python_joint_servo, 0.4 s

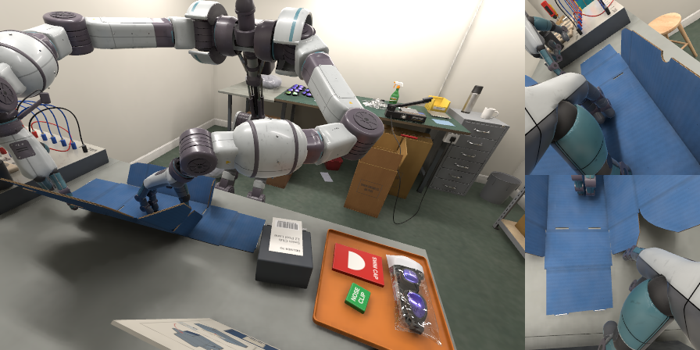R joints 109 43 -101 76 100 -76 -29, 752 -294 73, -37 -40 -84, 35 78 -53, 67, tips 24 26 134, 37 173 124, 8 54 93. L joints 82 39 -72 96 87 -58 -37, 681 34 22, 0 0 -100, -10 100 0, 80, tips 22 -8 153, 30 -108 154, 6 -107 154. Torso joints 473. Base. Camera 1109 436 491, -82 -25 -51, -34 94 9
right.servo_j([1.911, 0.749, -1.757, 1.330, 1.745, -1.321, -0.510])
right.gripper.move(0.067)
right.move_thumb(0.024, 0.026, 0.134)
right.move_index(0.037, 0.173, 0.124)
right.move_middle(0.008, 0.054, 0.093)
left.servo_j([1.434, 0.682, -1.257, 1.681, 1.520, -1.019, -0.648])
left.gripper.move(0.080)
left.move_thumb(0.022, -0.008, 0.153)
left.move_index(0.030, -0.108, 0.154)
left.move_middle(0.006, -0.107, 0.154)
torso.move(0.473)
base.move(0.000, 0.000, 0.000)

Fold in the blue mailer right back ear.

right.servo_j([1.873, 0.736, -1.737, 1.338, 1.738, -1.283, -0.588])
right.gripper.move(0.070)
right.move_index(0.041, 0.181, 0.114)
left.servo_j([1.428, 0.682, -1.262, 1.673, 1.515, -1.015, -0.654])
left.move_middle(0.006, -0.109, 0.154)
torso.move(0.472)
base.move(0.000, 0.000, -0.001)
